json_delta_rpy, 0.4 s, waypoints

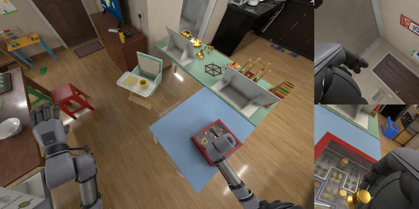R 253 -468 110, 1 -3 -100, 12 -99 3, 19, tips 15 29 124, 22 64 125, 5 62 125, -12 42 56, -28 40 51. L 483 344 449, 82 33 -46, -51 6 -86, 96, tips 15 12 123, 26 -105 124, 5 -106 125, -16 -106 122, -40 -102 103. Base. Camera 223 -15 863, 47 -11 -88, -23 -97 0

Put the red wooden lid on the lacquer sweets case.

{"right": {"position": {"x": -0.5, "y": 0.3, "z": -8.9}, "grip": 0.04, "thumb": {"thumb_x": 1.7, "thumb_y": 19.5, "thumb_z": -6.2}, "index": {"index_x": -1.0, "index_y": -9.8, "index_z": -3.0}, "middle": {"middle_x": 0.0, "middle_y": -10.7, "middle_z": -4.2}, "ring": {"ring_x": 0.2, "ring_y": -0.4, "ring_z": 0.0}, "little": {"little_x": 0.2, "little_y": 0.1, "little_z": -0.1}}, "left": {"position": {"x": 0.0, "y": -0.2, "z": -0.1}, "rotation": {"roll": 0.0, "pitch": 0.1, "yaw": 0.0}}}
